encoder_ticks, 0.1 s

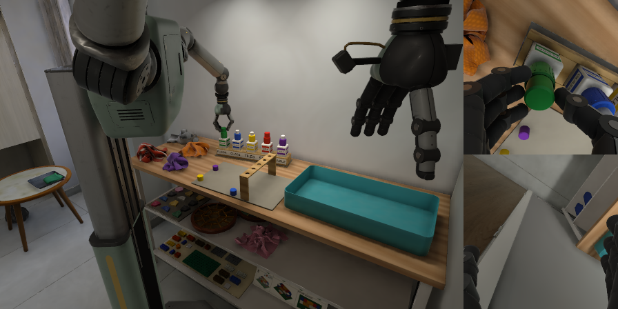R joints -27 141 25 98 -69 42 40, 516 -383 511, 0 0 -100, 0 100 0, 126, tips 0 -75 145, 23 74 147, 0 74 147, -23 74 147. L joints 25 100 -74 75 -44 20 -109, 219 756 164, -1 0 -100, 100 -7 -1, 29, tips 0 22 144, 23 -18 145, 0 -25 147, -23 -20 145. Torso joints 926. Base. Camera 289 -753 670, -2 91 -41, 100 0 -5
1746,3656,2330,3166,1265,2524,2503,126,0,-75,145,23,74,147,0,74,147,-23,74,147,2332,3184,1201,2898,1549,2278,807,29,0,22,144,23,-18,145,0,-25,147,-23,-20,145,926,0,0,2048

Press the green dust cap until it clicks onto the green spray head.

1746,3656,2330,3166,1265,2524,2503,126,0,-75,145,23,74,147,0,74,147,-23,74,147,2332,3184,1200,2899,1549,2278,807,39,0,29,144,23,-25,146,0,-28,147,-23,-25,146,926,0,0,2048
